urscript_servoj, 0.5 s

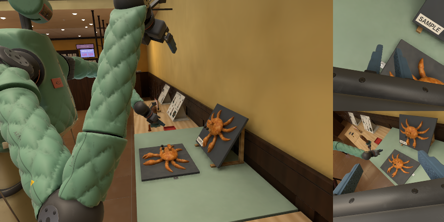R joints 41 43 1 133 -83 86 20, 586 -229 1520, 36 82 -45, 79 -52 -32, 110. L joints 77 71 -114 130 11 -74 -71, 625 414 1030, 66 31 -69, 42 -91 0, 24. Torso joints 911. Camera 527 -973 1469, 9 97 -24, 99 -11 -6
servoj([0.7138, 0.7463, 0.0114, 2.3223, -1.4514, 1.5026, 0.3463]) # right
rq_move(0) # right
servoj([1.3398, 1.2447, -1.9957, 2.2659, 0.2000, -1.2923, -1.2434]) # left
rq_move(200) # left
set_torso([0.911])

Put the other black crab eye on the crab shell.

servoj([0.7141, 0.7461, 0.0104, 2.3213, -1.4519, 1.5029, 0.3459]) # right
servoj([1.3512, 1.3822, -1.9272, 2.1724, 0.3191, -1.2402, -1.2680]) # left
